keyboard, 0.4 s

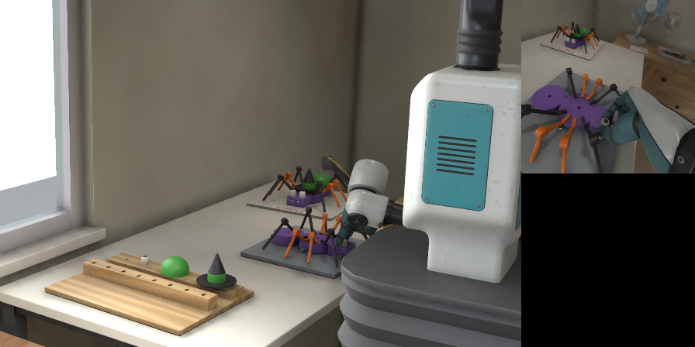R 207 607 1846, -35 91 22, 51 -1 86, 7, tips 16 32 125, 16 62 126, 7 45 64, -10 42 57, -23 41 52. Base. Camera 663, 1 24 97, 100 -3 0

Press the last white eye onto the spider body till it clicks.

> a9 r50 s3 q2 l1 z6 thumb 0 -2 0 index 0 2 0 middle 0 -1 6 ring 0 -2 5 little 1 -2 4
